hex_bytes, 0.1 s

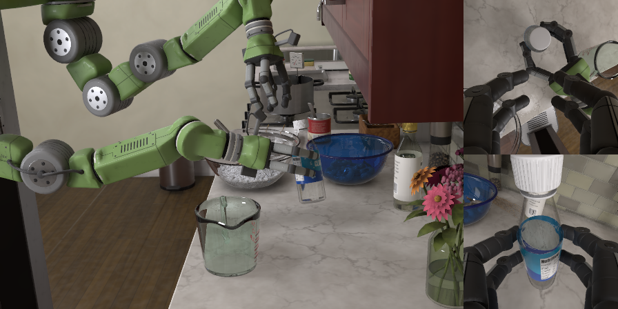R 138 411 1205, 95 30 10, 19 -27 -95, 41, tips 18 -29 146, 18 28 146, -18 29 146, -18 -30 146. L 73 291 1273, 12 92 -38, -53 -26 -80, 29, tips 18 23 147, 18 -22 147, -18 -22 147, -18 22 147. Camera 542, -2 30 95, 100 5 0

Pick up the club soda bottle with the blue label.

7CE84B75F7F580A79FCAB80080080080080080080080080080080080085A87F8068037F7878C4A800800800800800800800800800800800800
